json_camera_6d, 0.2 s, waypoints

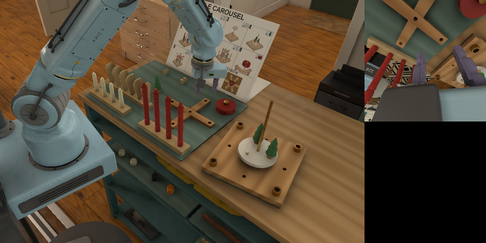R 56 -104 1007, -6 76 65, 99 -4 14, 44. Base. Camera 710, 1 -76 -65
{"arm": {"position": [0.056, -0.104, 1.007], "rotation": [-0.131, -0.651, 0.748, 0.990, -0.042, 0.137], "gripper": 0.044}, "base": [0.000, 0.000, 0.000]}

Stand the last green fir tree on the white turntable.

{"arm": {"position": [0.018, -0.122, 1.036], "rotation": [-0.267, -0.679, 0.684, 0.961, -0.136, 0.240], "gripper": 0.044}, "base": [0.000, 0.000, 0.000]}
